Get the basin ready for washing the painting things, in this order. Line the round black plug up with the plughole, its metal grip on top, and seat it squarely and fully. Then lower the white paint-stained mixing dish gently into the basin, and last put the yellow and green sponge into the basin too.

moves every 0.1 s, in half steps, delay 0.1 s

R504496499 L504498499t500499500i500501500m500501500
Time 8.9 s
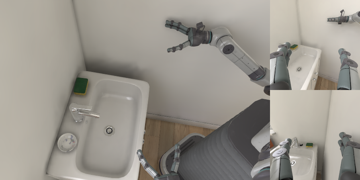C561 R552673412400507502502495600126t500425646i512574647m488574647e692704373 L537697291483507598598500517126t500575645i512426647m488426647e539600221

R503498490 L491504509498498500500t500494500i500506500m500506500
R500498474 L475514526496496499500t500488500i500512500m500512500
R498498460 L456524545495496495500t500489500i500511500m500511500
R495496454 L440530561491496493500t500491500i500511500m500511500
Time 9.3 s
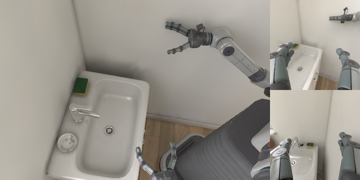C561 R552673410400507502502495600126t500425646i512574647m488574647e691705371 L534699294481509598598500519118t500568646i512433647m488433647e538601221

R496496456 L430532573489494494500t500493500i500511500m500511500
R499498464 L428528575487494494500t500494500i500511500m500511500
R500498476 L429524579487494492500t500494500i500511500m500511500
L431518581484492490500t500494500i500511500m500511500
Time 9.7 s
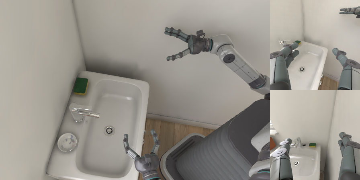C561 R551673400400507502502495600126t500425646i512574647m488574647e690707364 L518707310479518596597496522091t500557646i512449647m488449647e536608221

L437514578484492490500t500493500i500511500m500511500
L436508576485492492500t500492500i500511500m500511500
R504496499 L443502569485490492500t500491500i500512500m500512500
L445498565482488490500t500491500i500512500m500512500
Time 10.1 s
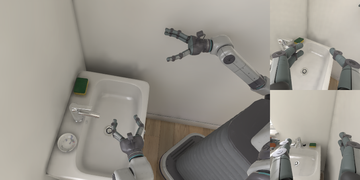C561 R551673400400507502502495600126t500425646i512574647m488574647e690707363 L503710327475529592596492528069t500548646i512462647m488462647e534615222

L448496560482488490500t500491500i500512500m500512500
L454494555484486490500t500491500i500506500m500506500
L457490549484484490500t500489500i500506500m500506500
L458486547484484490500t500488500
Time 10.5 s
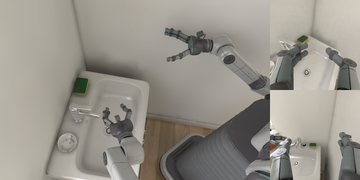C561 R551673400400507502502495600126t500425646i512574647m488574647e690707363 L493711338470540587592489537048t500538646i512473647m488473647e533622223

L465488539484484490500t500497499i500502499m500502499
L467486537484482490500t500491497i500509498m500509498
L470484533484480490500t500496500i500501500m500501500
L472480528487478492500t500494499i500503499m500503499
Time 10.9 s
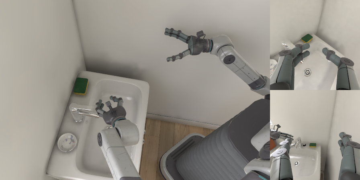C561 R551673400400507502502495600126t500425646i512574647m488574647e690707363 L483709348463553576585487550030t500527644i512480646m488480646e531630225

L475480526487476492500t500487497i500508498m500508498
L477480524486476490500t500499501i500497501m500497501
L481478521486474490500
L485476518487472492500e490536532
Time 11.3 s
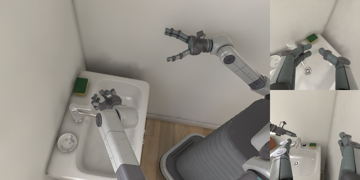C561 R551673400400507502502495600126t500425646i512574647m488574647e690707363 L477705353455563564575487565022t500520644i512481646m488481646e530638229

L488474518489472492500
L490474518489472492500t500501500i500499500m500499500
L494474517489470492500
L496470517491468491500
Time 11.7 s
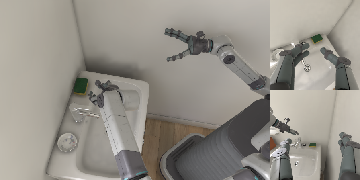C561 R551673400400507502502495600126t500425646i512574647m488574647e690707363 L474701356448571548559488580030t500524646i512477647m488477647e528646237

L499468518491468491500
L501466518491466493500
L505462521491464493500
L509462521491462493500
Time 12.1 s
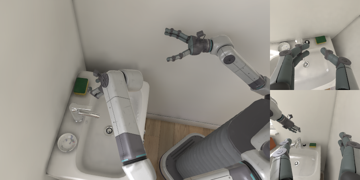C561 R551673400400507502502495600126t500425646i512574647m488574647e690707363 L473696359444576533540490591030t500524646i512477647m488477647e526653248

L509462523491464493500
L509462523491464493500
L509464523493464493500
L509468523493464493500e494482582
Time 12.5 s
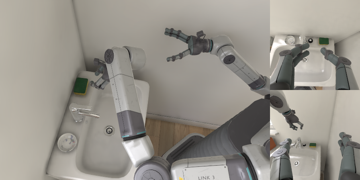C561 R551673400400507502502495600126t500425646i512574647m488574647e690707363 L474688364442581510511495599030t500524646i512477647m488477647e525656265

L509474519493470493500e494474568
L508478513495478495500e495476549
L507488505495486497500
L504492501
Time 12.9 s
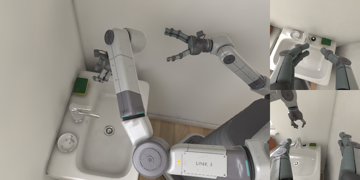C561 R551673400400507502502495600126t500425646i512574647m488574647e690707363 L475684368446584495491499600030t500524646i512477647m488477647e524652278

hold
hold
hold
hold
L504496499
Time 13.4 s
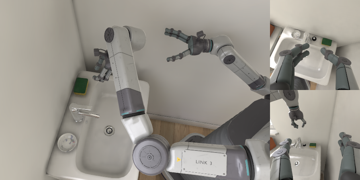C561 R551673400400507502502495600126t500425646i512574647m488574647e690707363 L475683368446584494489500599030t500524646i512477647m488477647e524652280

R506496499 L506494499
hold
R506496499
hold
L504496499
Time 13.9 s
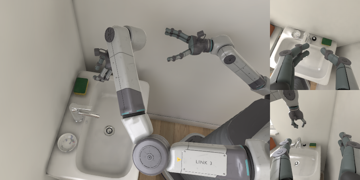C561 R551673400400507502502495600126t500425646i512574647m488574647e690707363 L476683368446584494490500599030t500524646i512477647m488477647e524652280

hold
R504502499 L504500499
R504510499e496510499 L504508499e498504500
R504520499e493522495 L504520499e496512499
R502530500e491536495 L502530500e494524499
R502536500e492542497 L502536500e494532501
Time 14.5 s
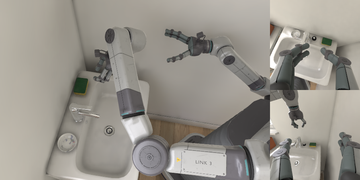C561 R551675400400507502502495600126t500425646i512574647m488574647e690709362 L476686368446584494490500599030t500524646i512477647m488477647e523653279

R502544500e495546497 L502544500e494538501
R504550499e497548496 L504548499e496542501
R504546499e498546498 L504544499e496542501
R504542499e496546499 L504542499e494540501
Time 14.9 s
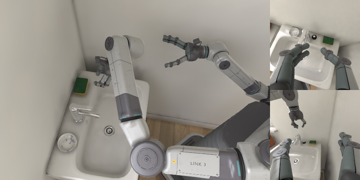C561 R551685400400507502502496600126t500425646i512574647m488574647e690719361 L475696368446584494490500599030t500524646i512477647m488477647e522660279

R504536499e494544499 L504536499e494538501
R502540500e494546499 L504538499e494542503
R502540500e494546499 L502540500e494542503
R502536500e494544501 L502538500e494542503
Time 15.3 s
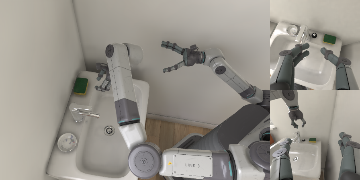C561 R551694400400507502502495600126t500425646i512574647m488574647e689729360 L476705368446584494490500599030t500524646i512477647m488477647e521669279

R504540499e494544501 L502538500e494542503
R504538499e494544499 L504536499e492540503
R504542499498500500500e494546499 L504540499e492542503
R502538500e492546501 L504538499e492544503
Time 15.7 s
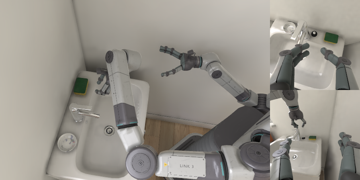C561 R551703400400507502502495600126t500425646i512574647m488574647e689738360 L475714368446584494489500599030t500524646i512477647m488477647e519678278

R502540500500500500500e494546501 L502540500e492544503
R504538499e494546501 L502538500e492544503
R504540499e494546499 L502540500e492544503
R504540499e494546499 L504538499e492542503
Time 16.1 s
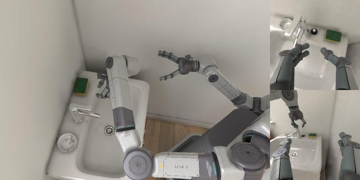C561 R551712400400507502502496600126t500425646i512574647m488574647e688748359 L475723368446584494490500599030t500524646i512477647m488477647e518687278

R502542500e494546499 L504540497e490544503
R502538500e492546501 L504538499e490544503
R502538500e492546501 L502538500e490544503
R504538497e494546499 L504538499e490544503
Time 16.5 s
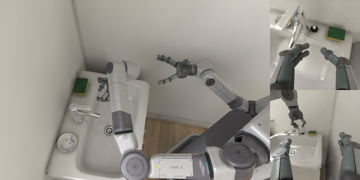C561 R551723400400508502502496600126t500425646i512574647m488574647e687758359 L476733368446584494490500599030t500524646i512477647m488477647e516696278

R504536497e492548499 L504536497e490544503
R504534499e490548500 L504534499e488544504
R504536499e490550500 L502534500e488546504
R502530500e488548500 L502530500e488544504
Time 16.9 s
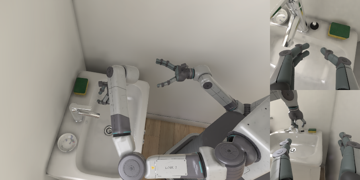C561 R551730400400507502502496600126t500425646i512574647m488574647e686768358 L476740368446584494490500599030t500524646i512477647m488477647e514705278

R502522498e486544500 L504520497e488540504
R504510497e490528500 L504508497e492524503
Re494512499
R504494499500500502500 L504494499
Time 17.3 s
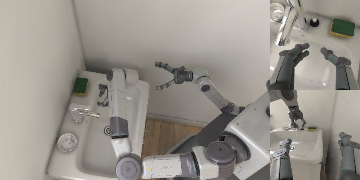C561 R551736400400507502502496600126t500425646i512574647m488574647e684777358 L476747368446584494490500599030t500524646i512477647m488477647e511713278

hold
hold
hold
L490502504500492500500
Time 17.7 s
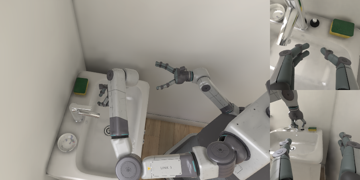C561 R551736400400507502502496600126t500425646i512574647m488574647e684777358 L476746368446584494490500599030t500524646i512477647m488477647e511712278

L481500505502484500500
L471500509502476498500e498496537
L463502512502468498500e497488547
L459502512502466498500e498482553
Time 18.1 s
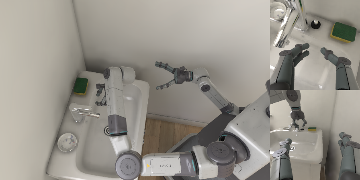C561 R551736400400507502502496600126t500425646i512574647m488574647e684777358 L473747368447584491482500598030t500524646i512477647m488477647e511712282

L459500512502466498500e500480553
L457498509502464498500e501478555
L457500507502464498500e503476554
L456498503502466500500e504474552
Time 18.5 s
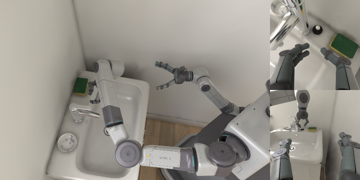C561 R551736400400507502502496600126t500425646i512574647m488574647e684777358 L463748371454586477455499589030t500524646i512477647m488477647e511708293

L456494501502466500500e506472554
L459494494502466498500e508472553
L460494492502466498500e510474553
L458492488502466500500e513476557
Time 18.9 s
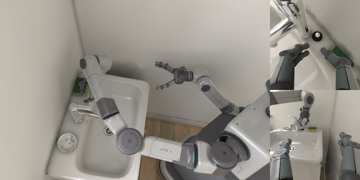C561 R551736400400507502502496600126t500425646i512574647m488574647e684777357 L454748371461586469437500577030t500524646i512477647m488477647e512702303

L464494488502470500500
L472492490502476500500
L483494493500484500500
L493496495500492500500
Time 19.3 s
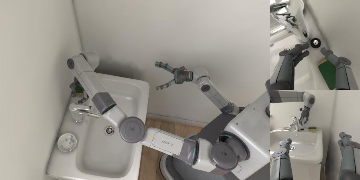C561 R551736400400507502502496600126t500425646i512574647m488574647e684777357 L446747369471588461420500560030t500524646i512477647m488477647e514698312

hold
hold
hold
hold
